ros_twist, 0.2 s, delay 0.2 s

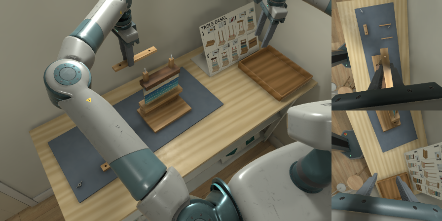R 633 -365 390, -1 0 -100, 97 -25 -1, 69. L 719 204 392, 0 1 -100, 97 25 0, 25. Base. Camera 11 326 1061, 53 -21 -82, -37 -93 -1

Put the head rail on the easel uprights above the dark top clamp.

right_twist: {linear: {x: 0.000, y: -0.003, z: -0.001}, angular: {x: 0.00, y: 0.00, z: 0.00}}
right_gripper: {position: 0.069}
left_twist: {linear: {x: -0.044, y: -0.210, z: -0.022}, angular: {x: 0.00, y: 0.00, z: 0.00}}
left_gripper: {position: 0.000}
cmd_vel: {linear: {x: 0.000, y: 0.000}, angular: {z: 0.00}}
